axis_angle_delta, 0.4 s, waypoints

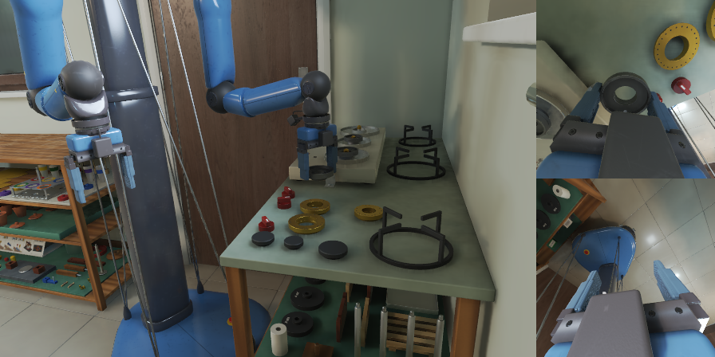R 215 -220 129, 0 0 -100, 0 -100 0, 94. L 379 275 65, 1 0 -100, -23 -97 0, 79. Base. Camera 1010 -464 384, -71 63 -32, 68 73 -7

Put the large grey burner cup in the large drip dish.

right position: 0.0 0.0 0.0
left position: -2.4 6.5 6.1; rotation: 0.10 0.14 0.98 2.4; gripper: 6.9
base: 0.0 0.0 0.0
